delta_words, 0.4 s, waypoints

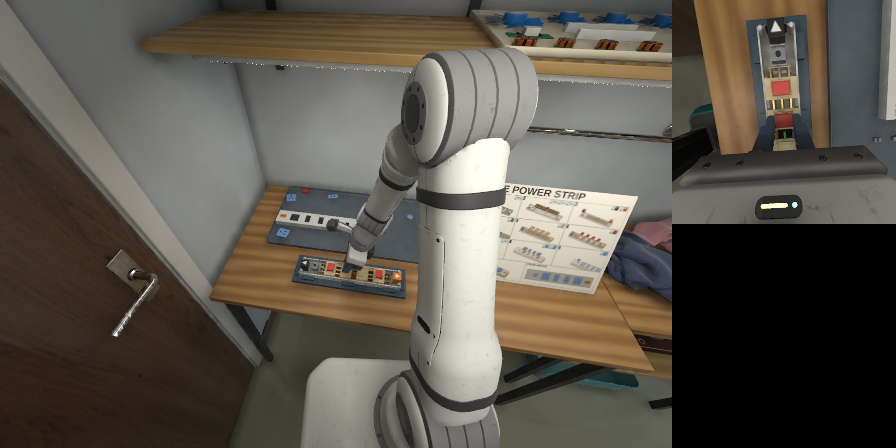R 33 658 431, -26 96 5, 17 -1 99, 25. Base. Camera 726, 0 74 67, 100 0 0

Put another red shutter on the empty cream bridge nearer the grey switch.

R right 2 down 9 near 3 tipaway 6 tipleft 4 close 25
